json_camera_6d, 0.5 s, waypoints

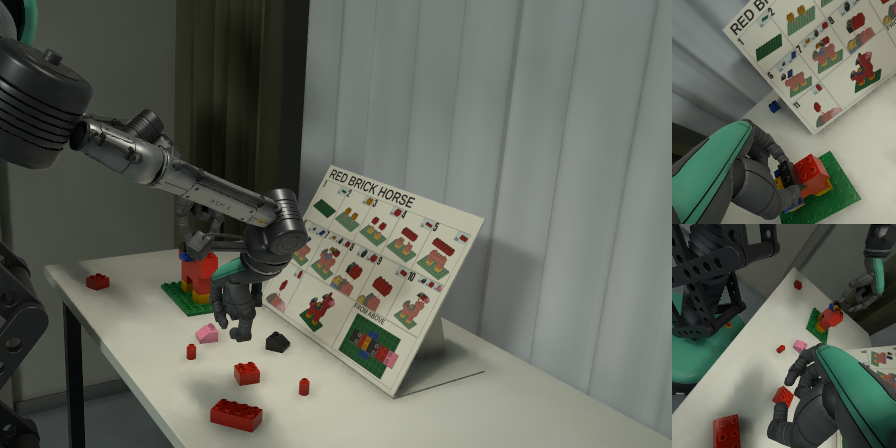R -148 157 1011, -7 96 28, -54 -27 80, 11, tips 18 29 106, 17 66 107, 6 44 74, -10 40 66, -22 39 59. L -252 21 1340, -6 96 27, -86 9 -51, 16, tips 15 -25 124, 15 -66 125, 7 -45 63, -10 -42 56, -22 -42 51. Camera 537, 6 -96 -27
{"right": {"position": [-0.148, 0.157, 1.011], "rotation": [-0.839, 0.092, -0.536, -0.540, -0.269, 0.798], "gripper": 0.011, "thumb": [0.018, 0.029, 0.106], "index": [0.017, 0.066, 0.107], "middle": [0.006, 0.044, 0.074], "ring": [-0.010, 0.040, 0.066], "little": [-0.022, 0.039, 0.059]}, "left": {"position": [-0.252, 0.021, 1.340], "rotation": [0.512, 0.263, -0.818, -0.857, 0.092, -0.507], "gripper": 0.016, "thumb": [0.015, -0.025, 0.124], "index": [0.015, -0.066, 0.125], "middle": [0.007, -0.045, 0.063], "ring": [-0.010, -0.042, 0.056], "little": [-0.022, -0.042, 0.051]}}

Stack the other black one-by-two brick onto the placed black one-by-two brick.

{"right": {"position": [-0.148, 0.157, 1.011], "rotation": [-0.839, 0.092, -0.536, -0.539, -0.268, 0.798], "gripper": 0.011, "thumb": [0.018, 0.029, 0.107], "index": [0.018, 0.065, 0.107], "middle": [0.006, 0.044, 0.075], "ring": [-0.010, 0.040, 0.066], "little": [-0.021, 0.039, 0.059]}, "left": {"position": [-0.250, 0.033, 1.354], "rotation": [0.497, 0.264, -0.827, -0.865, 0.075, -0.496], "gripper": 0.000, "thumb": [0.016, -0.040, 0.120], "index": [0.017, -0.051, 0.121], "middle": [0.007, -0.045, 0.063], "ring": [-0.011, -0.042, 0.056], "little": [-0.022, -0.042, 0.051]}}
